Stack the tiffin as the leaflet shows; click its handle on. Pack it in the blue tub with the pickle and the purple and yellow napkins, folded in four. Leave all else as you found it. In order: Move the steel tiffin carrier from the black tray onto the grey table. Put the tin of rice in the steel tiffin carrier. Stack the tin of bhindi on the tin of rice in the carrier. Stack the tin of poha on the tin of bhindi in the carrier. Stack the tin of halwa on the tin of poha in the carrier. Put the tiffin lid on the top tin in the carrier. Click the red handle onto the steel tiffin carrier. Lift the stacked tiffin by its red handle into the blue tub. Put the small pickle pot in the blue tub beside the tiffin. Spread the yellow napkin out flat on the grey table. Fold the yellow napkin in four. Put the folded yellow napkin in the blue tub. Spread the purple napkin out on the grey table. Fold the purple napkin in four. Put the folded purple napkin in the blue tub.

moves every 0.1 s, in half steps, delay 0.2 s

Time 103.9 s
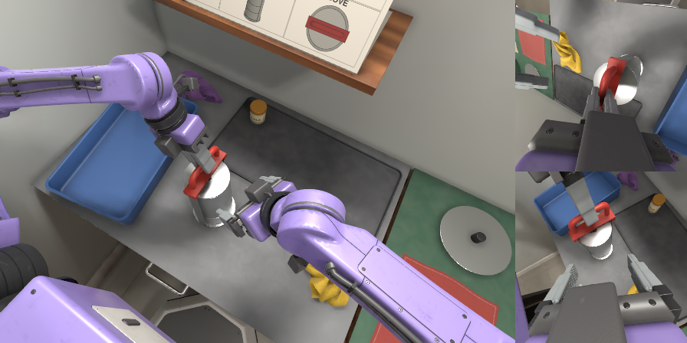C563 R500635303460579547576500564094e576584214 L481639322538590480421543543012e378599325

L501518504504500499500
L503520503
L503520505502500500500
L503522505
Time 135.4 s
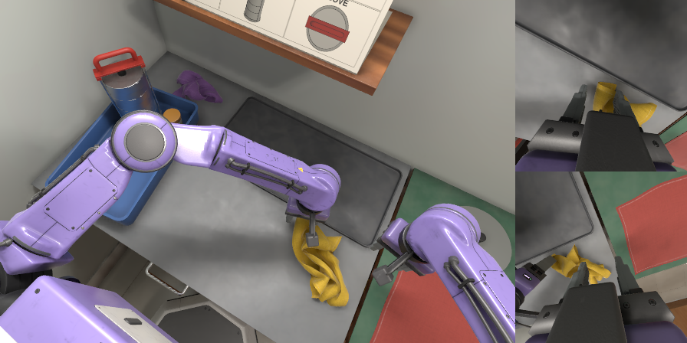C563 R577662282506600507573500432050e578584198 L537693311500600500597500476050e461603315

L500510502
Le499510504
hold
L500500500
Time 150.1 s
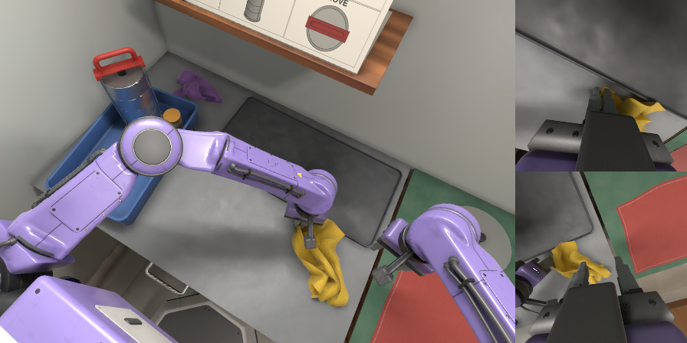C563 R577662282506600507573500432050e578584198 L537698311500600500597500476007e462607315

L479464507500502500500
L470462511500504500500
L457466518502506500500
L446472523502508500500e449468529
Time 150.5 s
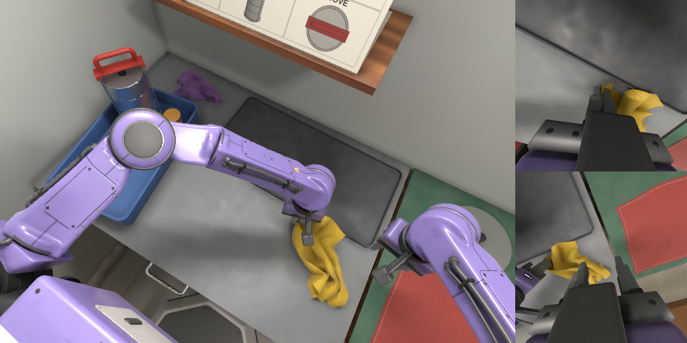C563 R577662282506600507573500432050e578584198 L535694312500600500597500476007e460603316

L437478529504508499500e441468530
L431482531504510499500e438472531
L427484532506510501500e437470527
L427484532506510501500
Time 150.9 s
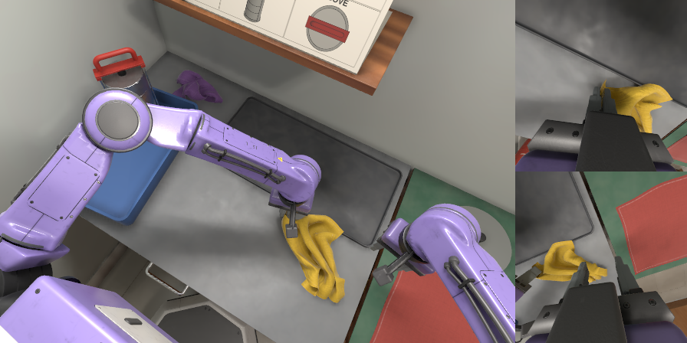C563 R577662282506600507573500432050e578584198 L528689315501600502596499472007e452597320

L427486532504510501500
L429486531504510499500
L433488528504510499500e434482518
L442488524504508499500e440486514
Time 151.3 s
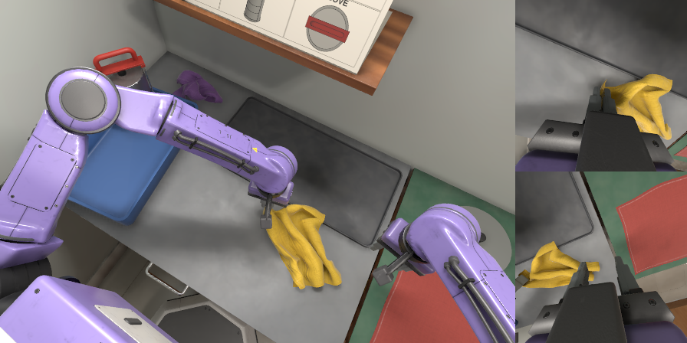C563 R577662282506600507573500432050e578584198 L516687321502600505594500466007e441592325

L455490519504506499500
L468494514502504501500
L483496508
L493498504500502502500
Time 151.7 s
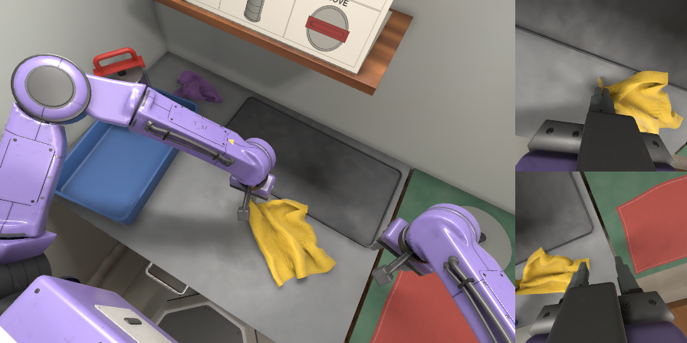C563 R577662282506600507573500432050e578584198 L506685325503600507592500462003e431589327

hold
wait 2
R498500500500496500484 L500504500
R496502501500492500500 L498508500
R494506501500484500500 L496518501
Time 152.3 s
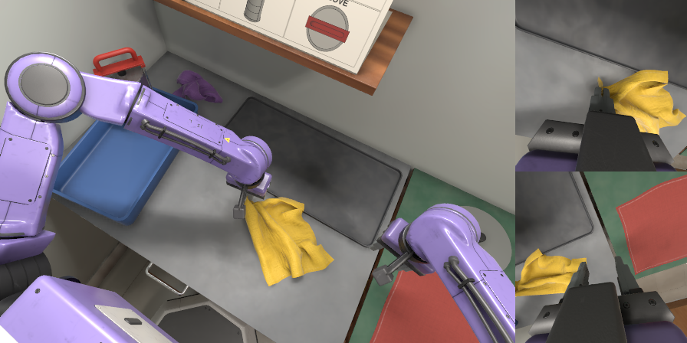C563 R577662282506600507573500432050e578584198 L503684326503600508592501460003e429589327

R492510502498476500500 L495526503
R488512501498466499500 L493534504
R486512503498462499500 L491538504
R484514504498458499500 L491538504e500522510
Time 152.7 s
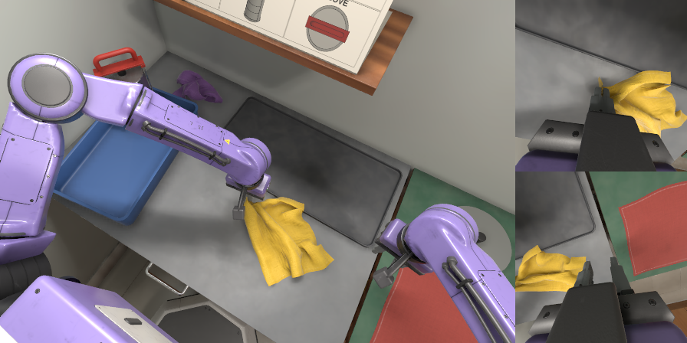C563 R576662282505600507578500437034e578585198 L503687326503600508592501460003e429590328

R484514504498458500500 L492536502
R484516502498456500500e511520502 L494526501
R486514501498456500500e511522502 L496520501500500500532
R486514501498456500500
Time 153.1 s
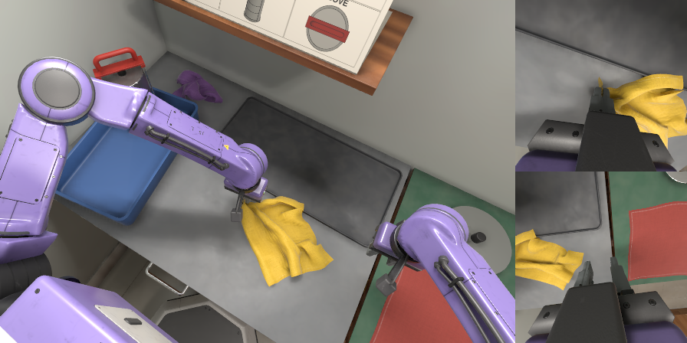C563 R574665283504600506590499457034e579586199 L502693327503600508592501460003e430593329

R486514503498458499500
R484514504498458499500
R484516504498458499500
R484514502498458500500 L498494499
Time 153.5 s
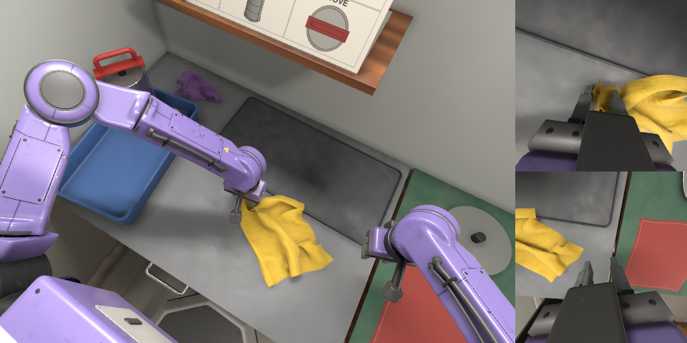C563 R571667283503600506598498480034e581589200 L501695327503600508592501460035e430594329

R486514501500458500500 L500488498
R486514501500456500500 L497474495
R484514502498456499500e508518506 L496462493
R484514502498456499500e506518509 L495452489
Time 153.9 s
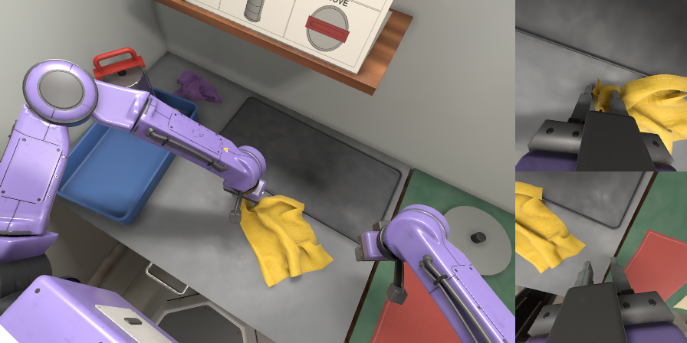C563 R569670284502600505600498505034e581591201 L501695327503600508592501460035e430594329

R484516502498458499500 L498448482
R486516503498458500500 L501452469498498500500
R486516503498458500500 L505460453
R486514501498458500500 L509472434496498501500e515478484
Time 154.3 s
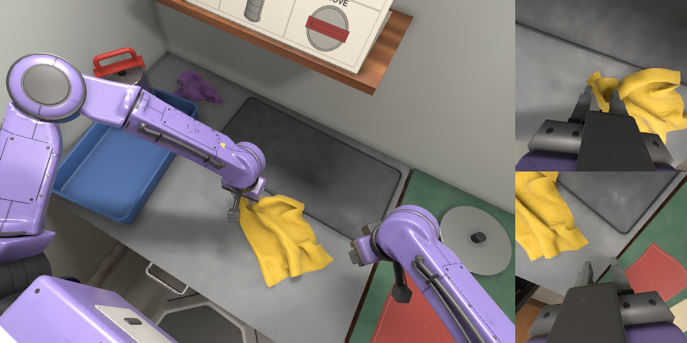C563 R566672284501600505596497530034e582594203 L501688325503600508592501460035e428589328

R484514502498458499500 L516482420496498501500e527482483
R484514502498456499500 L518488411494498501500e535486481
R484516504498456500500 L519492409e542484478
R486514503498456500500 L519492407494498501500e543484473
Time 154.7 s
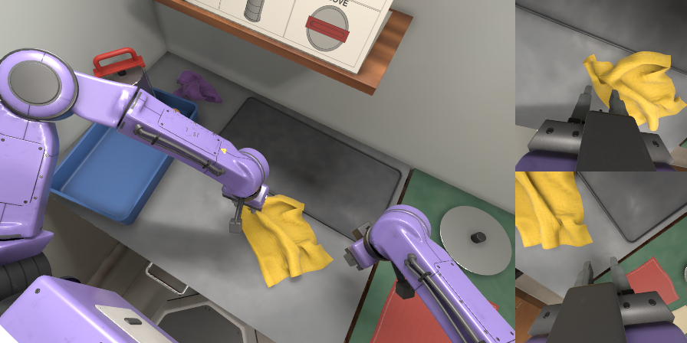C563 R564675284500600503586498552034e582595204 L502682316503600506592500461035e429585325

R486516501498458500500 L518492405494498501500e545486473
R486514501500458498500 L518492405494498501500e546488470
R486514501500458498500 L519492407494498501500e546488468
R486514503498458500500 L516492414e544490469
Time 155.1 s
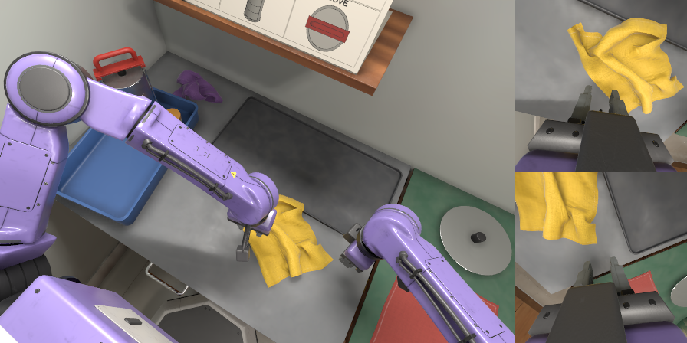C563 R562677285500600502570499572034e583597206 L505681301502600504593500462035e436582321

R486516503498458500500 L515494424496498501500e539494472
R484518504498458500500 L511496442496498501500
R484520502500458498500 L509498459
R482526502500462498500
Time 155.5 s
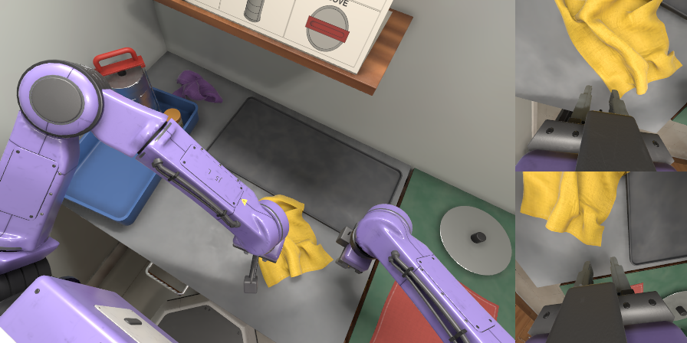C563 R559680285499600501551499586034e583599208 L508680286501600502593500463035e444580316

R481532505500466500500 L502498491
R481542505500468500500e502524518
R481548505500470500500e503528520
R481548505500474500500e501530522 L500500500
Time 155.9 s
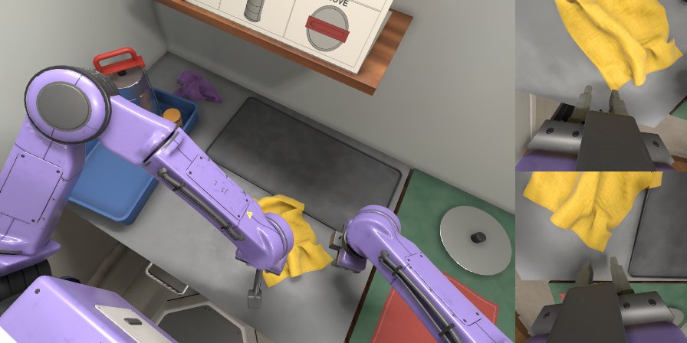C563 R557684286500600500530500595034e583601211 L509679281500600500593500464035e446580314

R482542504500478500500
R486532503500484500500
R490522502500488500500
hold
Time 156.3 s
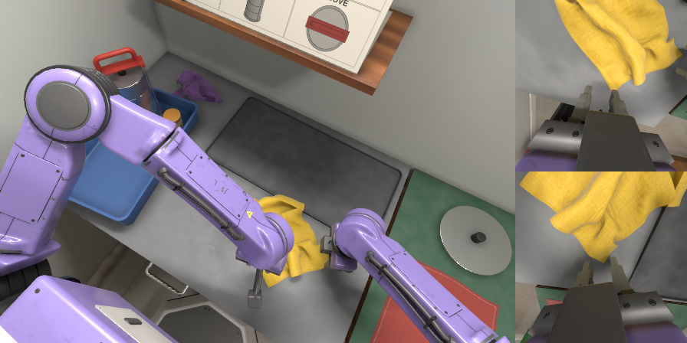C563 R553691287500600500514500599034e583606214 L509679281500600500593500464035e446580314

hold
hold
hold
R500502500
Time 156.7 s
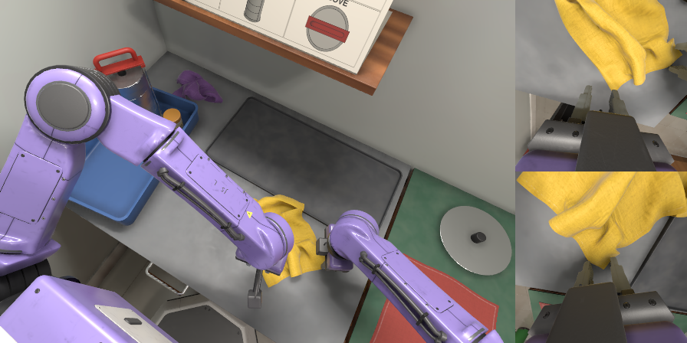C563 R552694287500600500509500600034e583607216 L509679281500600500593500464035e446580314

R500506502
R499512504
R499516504
R499516504
R499514502
R499508502
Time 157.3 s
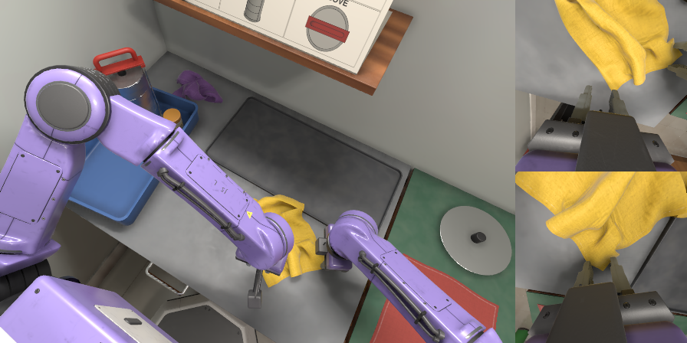C563 R552696287500600500509500600034e583608217 L509679281500600500593500464035e446580314

hold
hold
R500500500
hold
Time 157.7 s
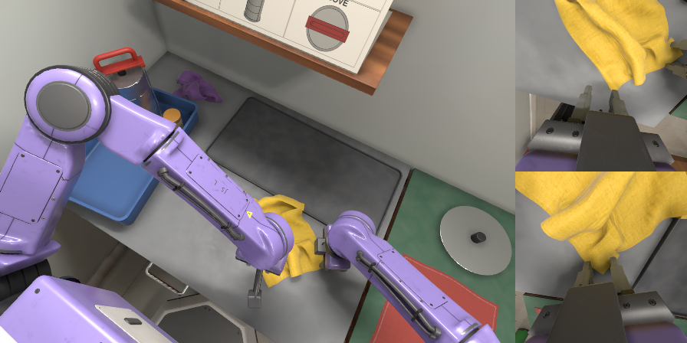C563 R552698288500600500509500600034e583608218 L509679281500600500593500464035e446580314

hold
R500502500
hold
R500504500
R500506500
R500506500
R500506500
R500506500500500500493
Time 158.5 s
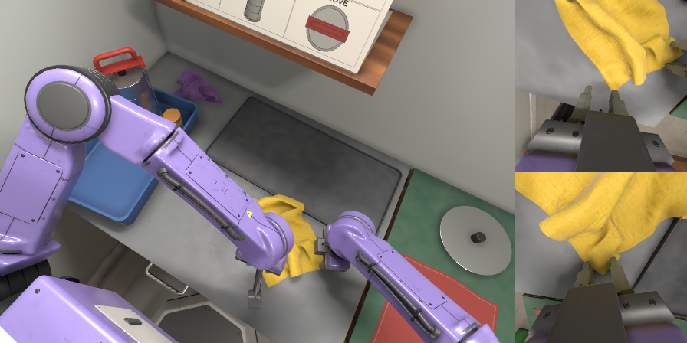C563 R552698288500600500509500600034e583609218 L509679281500600500593500464035e446580314

R500506500
R500506500500500500493
hold
R500504498500500500493
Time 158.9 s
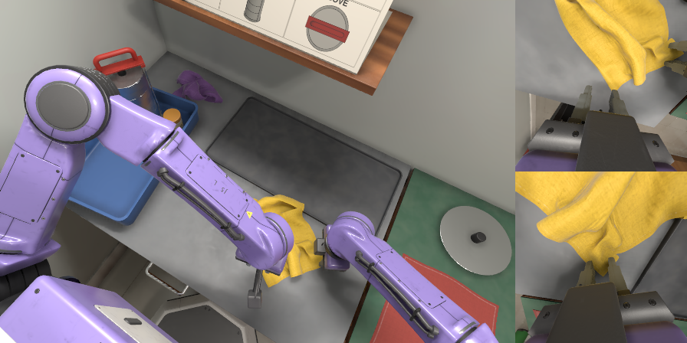C563 R552699288500600500509500600028e583609218 L509679281500600500593500464035e446580314

hold
R500504498500500500495
hold
R500506500500498500497
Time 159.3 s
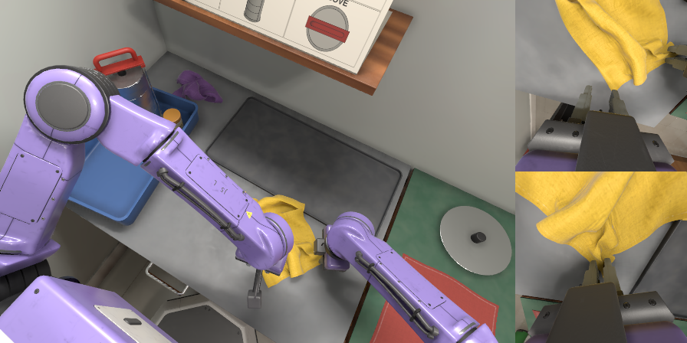C563 R552699288500600501509499600014e583609218 L509679281500600500593500464035e446580314

hold
R500504500500500500497
hold
hold
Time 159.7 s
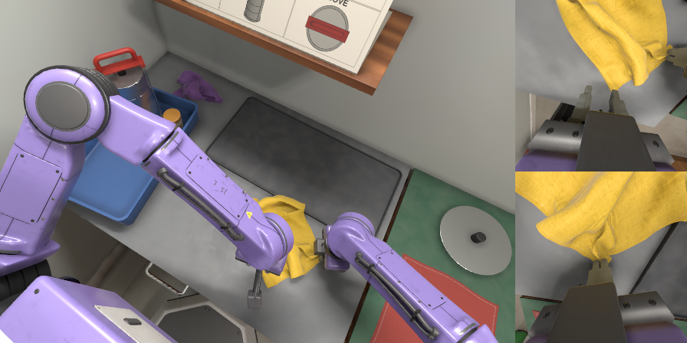C563 R552699288500600501509499600002e583609218 L509679281500600500593500464035e446580314

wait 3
R502502500 L504504499
R502500500498502500500 L507512496
R506496501498506500500 L517522492
R509490504498510500500 L523532486500498502500
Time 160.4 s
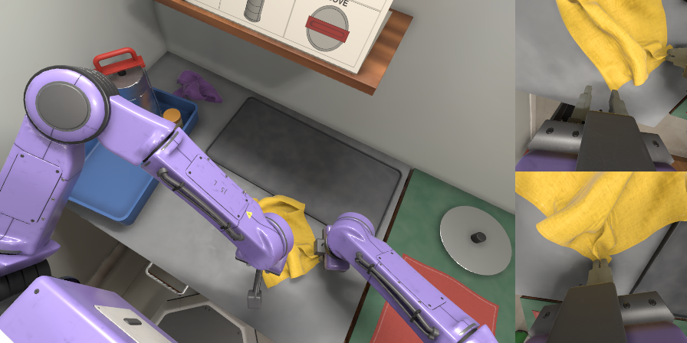C563 R552699288500600501509499600002e583609218 L509679281500600500593500464035e446580314

R512484505500512498500 L531542482
R512480507500514498500 L532550480e550536484
R512480505500514498500 L531552482e544538487
R510482506498512500500 L525550486e539538491
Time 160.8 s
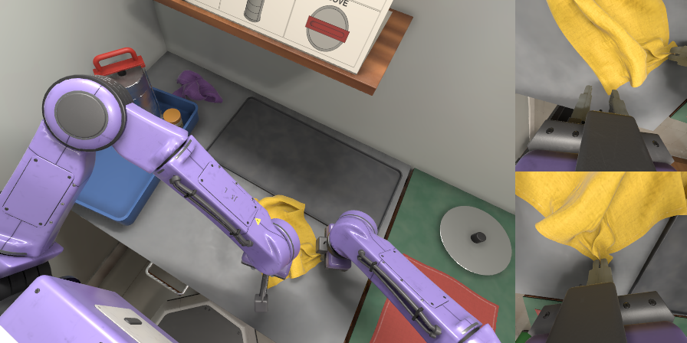C563 R553698288499600500513500599002e583608218 L512683279500600500593500464035e451582312

R507486504498510500500 L520544489
R505490503 L513538493
R502494501500504500500 L507528494
L504518499
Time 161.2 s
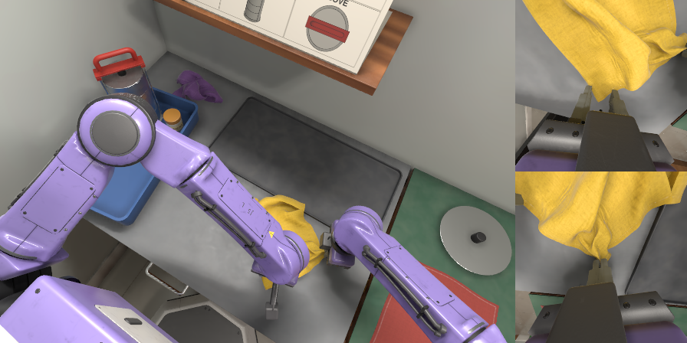C563 R555695289500600499521501598002e583606218 L517692276499600500594501465035e458589310

hold
L500504500
hold
hold
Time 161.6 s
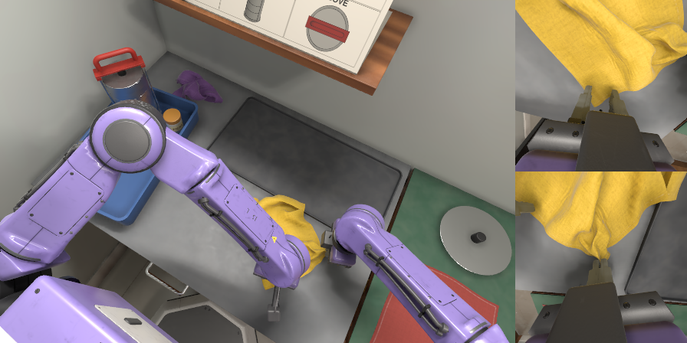C563 R555694290500600499522501598002e583606218 L518696276499600500594501465035e461591309

L498502499500502500500
L495502497500504500500
L492504494500510500500
L490506492500512500500
L492506492500514498500
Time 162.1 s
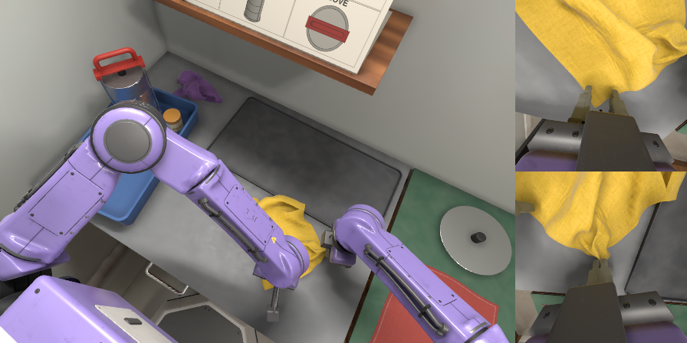C563 R555694290500600499522501598002e583606218 L518697275500600500593500464035e461591309

L492506494500510498500
hold
L498502499500504500500
hold
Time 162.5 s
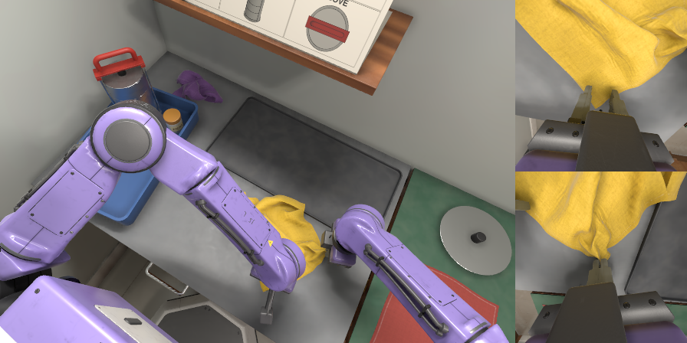C563 R555694290500600499522501598002e583606218 L517698274500600500590500457035e461591310

L500500500
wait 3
L500502500
L500504500
L500506500
L498506500
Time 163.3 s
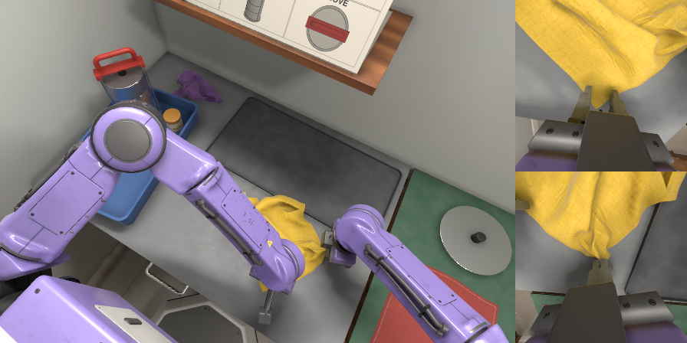C563 R555694290500600499522501598002e583606218 L517698274500600500590500456035e461591310

hold
L500504500500500500493
L500506500
L500506500500500500493
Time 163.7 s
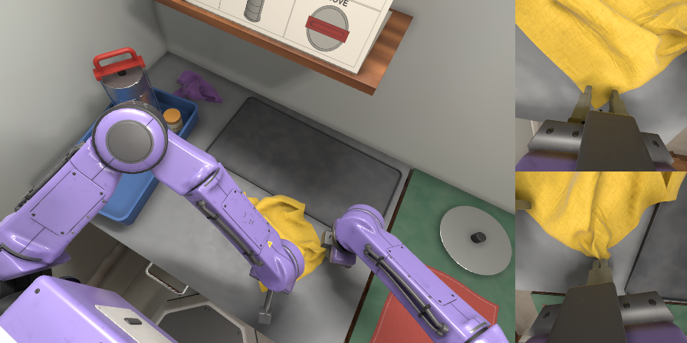C563 R555694290500600499522501598002e583606218 L517699274500600500590500456035e461592310

L500504500
L500504500498500500493
hold
L500504500500500500494
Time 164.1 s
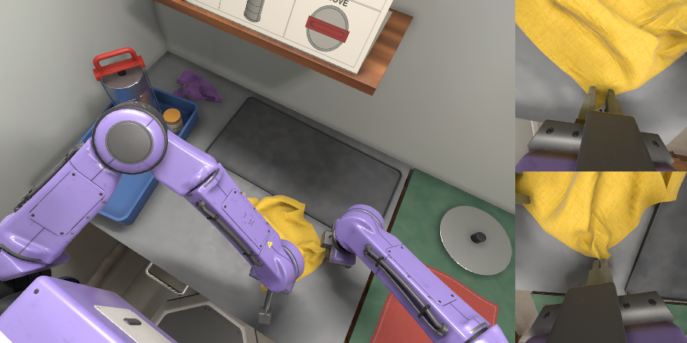C563 R555694289500600499522500598002e583606218 L517699274500600500590500456021e461592310

R500500500 L500504500500500500500
L500502500500500500497
hold
L500504500
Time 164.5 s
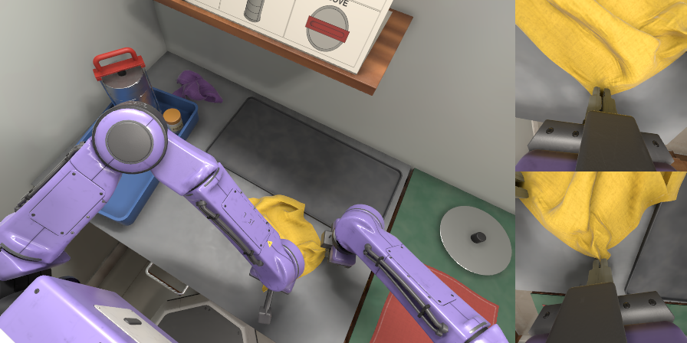C563 R555694290500600499522501598002e583606218 L516699274500600500590500456007e461592310

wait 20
L500502500
hold
L500504500
hold
hold
hold
